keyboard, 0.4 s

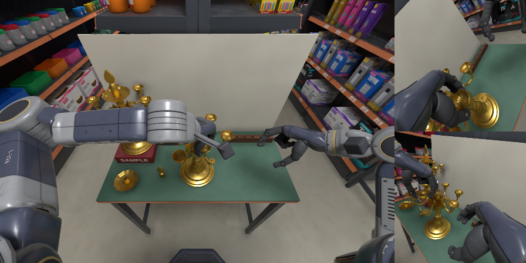R 213 382 269, -52 85 -6, -40 -18 90, 56, tips 15 12 124, 24 82 125, 7 83 126, -10 41 66, -21 39 60. L 18 386 293, -1 100 7, -51 5 -86, 32, tips 16 -23 124, 24 -70 126, 6 -69 126, -10 -40 65, -22 -39 58. Base. Head 0 47. Camera 673, 0 73 68, 100 0 0

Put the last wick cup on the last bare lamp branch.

L> d17 f11 s7 x2
